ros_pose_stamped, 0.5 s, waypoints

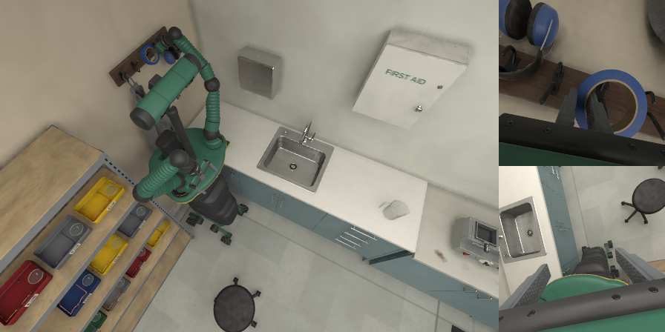R 320 -180 1651, 21 19 -96, -1 -98 -20, 110. L -390 383 1783, -81 2 -59, 3 -100 -7, 18. Base. Camera 729 -506 2669, -23 42 -88, 89 45 -2
right_pose: {position: {x: 0.3198, y: -0.1804, z: 1.6507}, orientation: {x: -0.989, y: 0.015, z: -0.105, w: 0.100}}
right_gripper: {position: 0.1100}
left_pose: {position: {x: -0.3903, y: 0.3826, z: 1.7827}, orientation: {x: -0.892, y: -0.031, z: 0.451, w: 0.025}}
left_gripper: {position: 0.0176}
base: {forward: 0.0000, left: 0.0000, turn_left: 0.000}

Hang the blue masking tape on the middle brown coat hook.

right_pose: {position: {x: 0.3208, y: -0.1803, z: 1.6505}, orientation: {x: -0.989, y: 0.016, z: -0.104, w: 0.100}}
left_pose: {position: {x: -0.4169, y: 0.3840, z: 1.7504}, orientation: {x: -0.877, y: -0.029, z: 0.478, w: 0.026}}
left_gripper: {position: 0.0001}
base: {forward: 0.0000, left: -0.0001, turn_left: 0.000}
